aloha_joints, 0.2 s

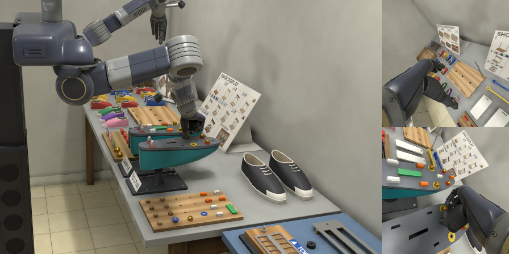R joints 19 106 -124 94 76 -20 42, 499 23 154, 3 4 -100, 64 76 5, 5, tips 17 33 106, 19 60 108, 7 45 63, -10 42 56, -22 42 51. L joints 56 100 -57 54 43 -104 53, 540 560 428, -1 0 -100, -34 -94 0, 96, tips 15 12 123, 21 -106 124, 4 -106 125, -13 -107 122, -28 -104 102. Torso joints 644. Base. Camera -42 -1451 753, 33 88 -33, 94 -33 6
[0.980, 1.744, -0.993, 0.949, 0.756, -1.811, 0.929, 1.00, 0.015, 0.012, 0.123, 0.021, -0.106, 0.124, 0.004, -0.106, 0.125, -0.013, -0.107, 0.122, -0.028, -0.104, 0.102, 0.324, 1.853, -2.158, 1.647, 1.326, -0.352, 0.725, 0.05, 0.017, 0.033, 0.106, 0.019, 0.060, 0.108, 0.007, 0.045, 0.063, -0.010, 0.042, 0.056, -0.022, 0.042, 0.051, 0.644, 0.000, 0.000, 0.000]

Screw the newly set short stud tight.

[0.980, 1.746, -0.992, 0.947, 0.757, -1.812, 0.928, 1.00, 0.015, 0.012, 0.123, 0.021, -0.106, 0.124, 0.004, -0.106, 0.125, -0.013, -0.107, 0.122, -0.028, -0.104, 0.102, 0.313, 1.822, -2.109, 1.693, 1.051, -0.514, 1.097, 0.00, 0.019, 0.042, 0.101, 0.020, 0.051, 0.103, 0.007, 0.045, 0.063, -0.011, 0.042, 0.057, -0.021, 0.041, 0.052, 0.643, 0.000, 0.000, 0.000]
